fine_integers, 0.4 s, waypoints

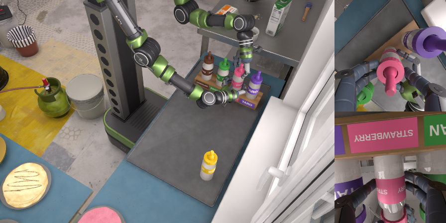R 600 99 99, -8 98 -20, -100 -8 0, 48, tips 0 -32 145, 12 33 147, -12 33 146. L 599 106 175, 0 0 -100, 77 -63 0, 46, tips 0 33 145, 12 -29 147, -12 -30 147. Base. Camera 892 -894 1137, -36 49 -79, 81 59 -1
60019,9944,9936,-14248,13155,11613,4827,0,-3222,14454,1151,3303,14651,-1152,3327,14641,59913,10586,17481,-28366,-13412,-28,4603,0,3342,14544,1151,-2946,14658,-1152,-2997,14680,0,0,0

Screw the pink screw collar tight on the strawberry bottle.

60029,9960,9926,-14245,13150,11609,3331,0,-1112,13941,1152,1409,14194,-1151,1341,14147,60033,10614,17533,-31407,962,-87,2828,0,1397,14005,1151,-1373,14225,-1151,-1470,14275,3,18,-1
